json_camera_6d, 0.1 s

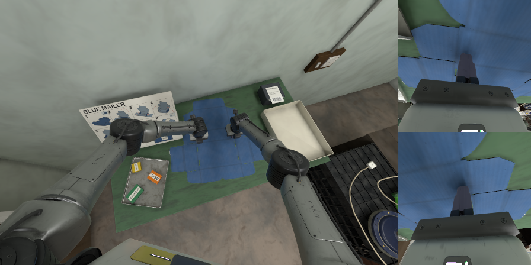R 195 11 915, 0 36 93, 99 -13 5, 0. L -3 37 905, 0 36 93, 99 -12 5, 0. Base. Head 13 69. Camera 883, 0 -36 -93
{"right": {"position": [0.195, 0.011, 0.915], "rotation": [-0.138, -0.923, 0.359, 0.990, -0.127, 0.053], "gripper": 0.000}, "left": {"position": [-0.003, 0.037, 0.905], "rotation": [-0.133, -0.924, 0.359, 0.991, -0.124, 0.048], "gripper": 0.000}, "base": [0.000, 0.000, 0.000], "head": [0.230, 1.200]}

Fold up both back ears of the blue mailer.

{"right": {"position": [0.194, 0.017, 0.927], "rotation": [-0.138, -0.923, 0.359, 0.990, -0.127, 0.054], "gripper": 0.000}, "left": {"position": [-0.003, 0.043, 0.917], "rotation": [-0.133, -0.924, 0.358, 0.991, -0.124, 0.048], "gripper": 0.000}, "base": [0.000, 0.000, 0.000], "head": [0.230, 1.200]}
